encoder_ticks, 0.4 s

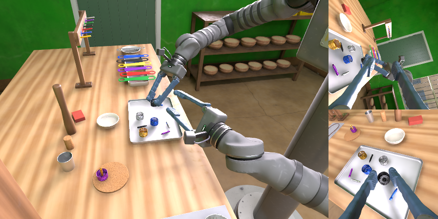R joints 13 61 -29 114 -139 46 4, 563 -295 855, 67 38 -64, 41 -91 -11, 29. L joints 29 19 -48 94 -84 31 -12, 540 -134 944, 30 -95 0, -42 -14 90, 43. Camera 747 346 1308, -27 -76 -60, -95 32 2
2192,2743,1720,3341,464,2573,2093,29,2375,2263,1496,3119,1090,2396,1917,43

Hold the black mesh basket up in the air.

2341,2667,1751,3290,554,2919,2392,25,2406,2207,1476,3061,1077,2381,1923,43
